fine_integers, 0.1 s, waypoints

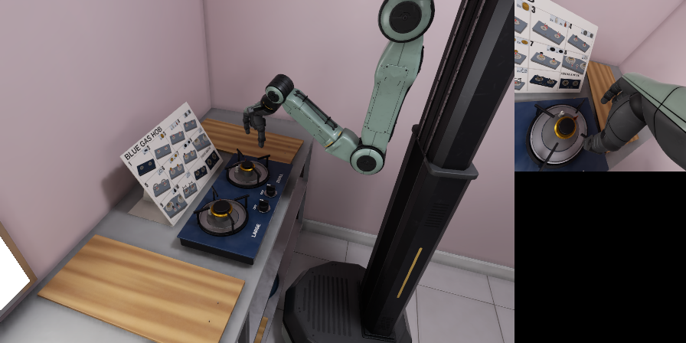R 465 -151 219, 0 0 -100, 62 -79 0, 55, tips 19 6 149, 19 108 150, 8 52 87, -13 49 78. Base. Camera 293 899 865, 12 -79 -61, -99 -16 1
46519,-15058,21864,29689,10262,52,5538,1925,588,14890,1927,10826,14993,802,5245,8716,-1332,4877,7788,0,0,0

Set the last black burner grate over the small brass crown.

45024,-14440,23095,29886,10316,-152,5758,1888,446,14883,1907,10916,14987,803,5215,8850,-1331,4857,7934,3,0,-2
